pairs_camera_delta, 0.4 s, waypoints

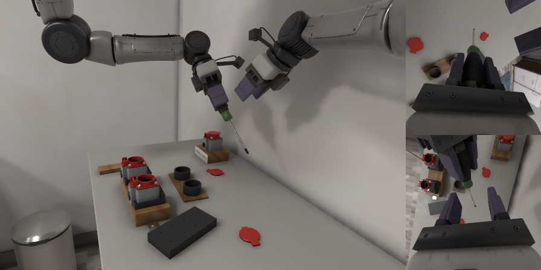R 116 -109 631, -51 55 66, 70 -19 69, 50. L 47 -88 682, 38 91 -18, -6 -17 -98, 33. Base. Camera 372, 4 -95 -30

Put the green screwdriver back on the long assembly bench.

R: position x=+0 y=+0 z=+0 | L: position x=+16 y=-3 z=+15 rotation rx=+4.5 ry=+15.6 rz=-5.4 grip=-33 | base forward=+0 left=+0 turn_left=+0.0
